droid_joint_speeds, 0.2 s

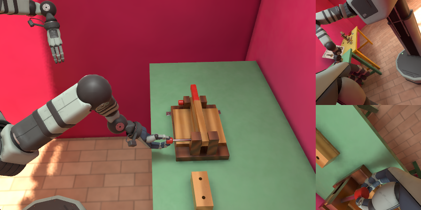R joints 124 22 22 114 57 36 -141, 538 -371 103, 74 -67 0, 6 6 -100, 16, tips 12 24 104, 20 53 105, 6 53 105, -8 36 47. L joints 141 26 -3 81 -49 -78 -80, 462 261 217, -6 3 -100, 37 93 0, 73, tips 12 4 105, 18 -82 106, 3 -82 106, -11 -83 102. Torso joints 730. Base. Camera 80 -795 892, 50 52 -70, 71 -70 -1

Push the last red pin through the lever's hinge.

[0.00, 0.13, -0.12, -0.33, -0.35, -0.08, -0.48, 0.98, 0.000, 0.000, 0.000, 0.000, 0.000, 0.000, 0.000, 0.000, 0.000, 0.000, 0.000, 0.000, 0.00, 0.00, 0.00, 0.00, 0.00, 0.00, 0.00, 0.09, 0.000, 0.000, 0.000, 0.000, 0.000, 0.000, 0.000, 0.000, 0.000, 0.000, 0.000, 0.000, 0.000, 0.000, 0.000, 0.00]
